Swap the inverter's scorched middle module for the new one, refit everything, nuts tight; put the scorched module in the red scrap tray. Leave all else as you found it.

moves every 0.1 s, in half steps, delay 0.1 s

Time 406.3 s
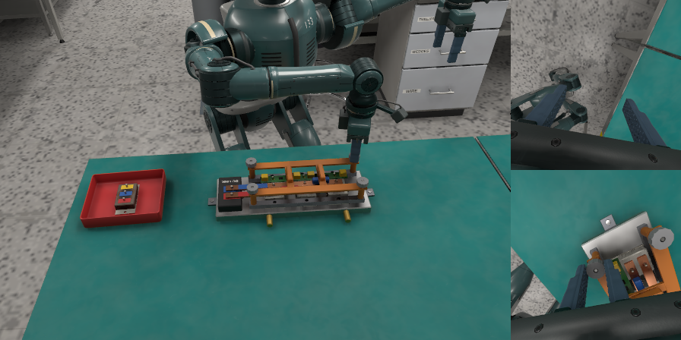C542 R551677452500600500468500405025e476622449 L619648523498600499512499401080e631624592

R500498500502626500500
R500498500502626500500
R500498500502624500500
R500498500500624498500
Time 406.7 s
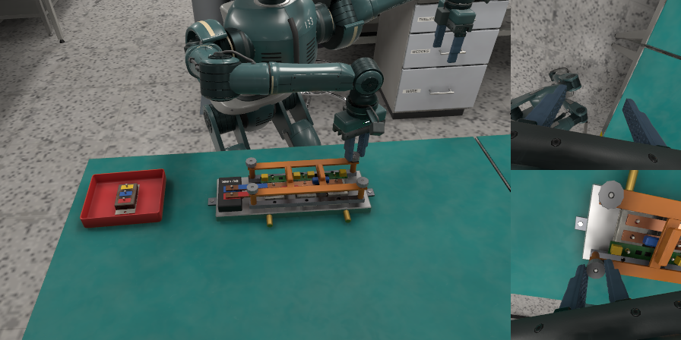C542 R551677452500600500406500467025e476619450 L619648523498600499512499401080e631624592

R500498500500624498500e500472510
R500498500500624500500
R500498500500624500500
R500498500500618500500
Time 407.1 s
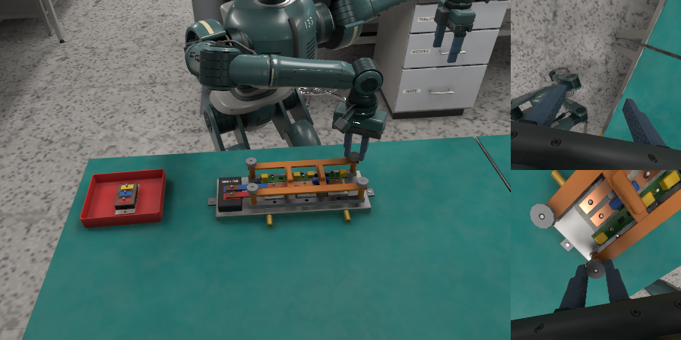C542 R551677452500600500410500543025e476614452 L619648523498600499512499401080e631624592

R500498500500576500500
R500498500500522500510
R500498500500456500507
R500498500500408500500
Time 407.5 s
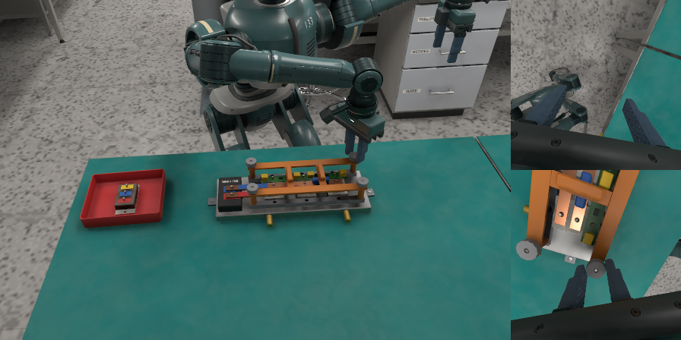C542 R551677452500600500442500581032e476611454 L619648523498600499512499401080e631624592

R500502498500384500500
R500502500500380500500
R500500500500380500500
R500500500500380500500
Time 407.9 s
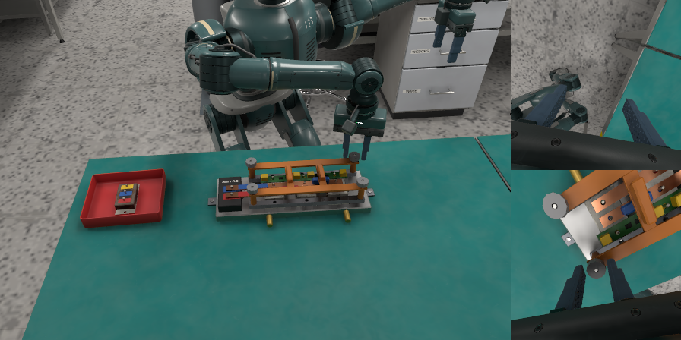C542 R551677452500600500401500513032e476616451 L619648523498600499512499401080e631624592

R500500500500380500500e499516494
R500500500500380498500
R500500500500378498500
R500502500498380500500
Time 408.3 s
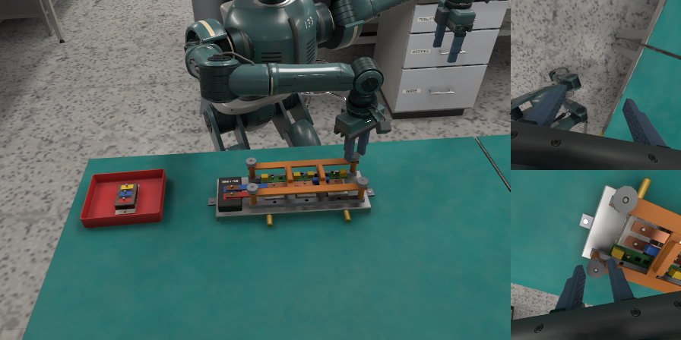C542 R551677452500600500426501433032e476619450 L619648523498600499512499401080e631624592

R500500500498380500500
R500500500500378500500e500510498
R500500500500380500500
R500500500500380500500
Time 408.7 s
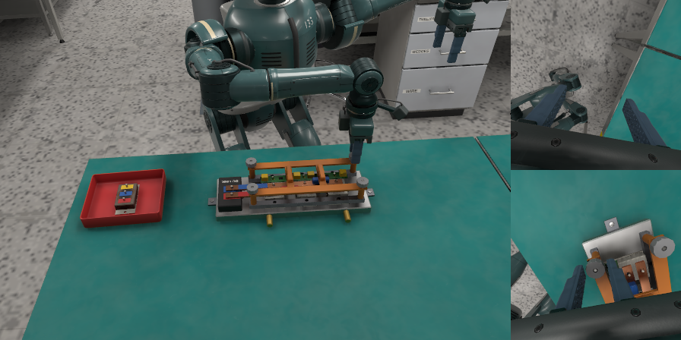C542 R551677452500600500492500400032e476623449 L619648523498600499512499401080e631624592

R500500500500380500500
R500500500500378500500
R500500500500380500500
R500500500500380498500e498506498
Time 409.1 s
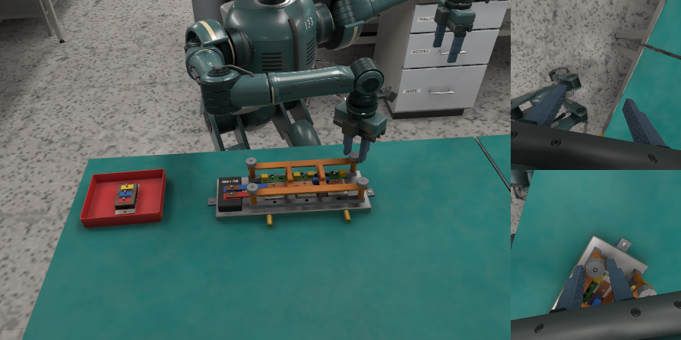C542 R551677452500600500579500438032e476626448 L619648523498600499512499401080e631624592

R500500500500380500500
R500500500498380500500
R500500500498380500500
R500500500500388500500
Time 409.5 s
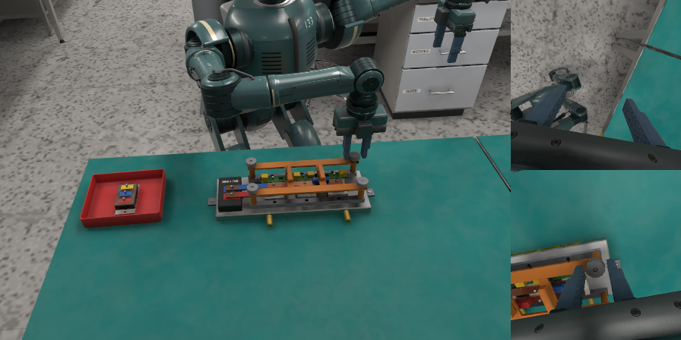C542 R551677452500600500598500519032e476628448 L619648523498600499512499401080e631624592

R500500500500426500500
hold
R500500500500496500500
hold
